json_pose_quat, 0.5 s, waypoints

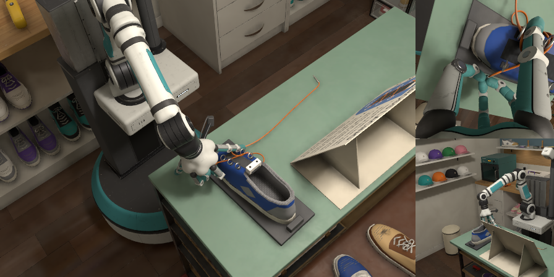R 549 -54 51, 6 29 -96, 87 -49 -9, 2, tips 0 -11 131, 101 -33 139, 5 7 133, -6 3 132, -98 -32 141. Base. Camera 1087 -420 1114, -48 33 -81, 66 75 -8
{"arm": {"position": [0.549, -0.054, 0.051], "rotation": [0.110, -0.857, -0.494, -0.098], "gripper": 0.002, "thumb": [0.000, -0.011, 0.131], "index": [0.101, -0.033, 0.139], "middle": [0.005, 0.007, 0.133], "ring": [-0.006, 0.003, 0.132], "little": [-0.098, -0.032, 0.141]}, "base": [0.000, 0.000, 0.000]}

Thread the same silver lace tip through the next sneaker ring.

{"arm": {"position": [0.548, -0.056, 0.055], "rotation": [0.110, -0.856, -0.495, -0.098], "gripper": 0.000, "thumb": [0.000, -0.010, 0.130], "index": [0.106, -0.034, 0.135], "middle": [0.003, 0.004, 0.131], "ring": [-0.003, 0.004, 0.131], "little": [-0.106, -0.034, 0.136]}}
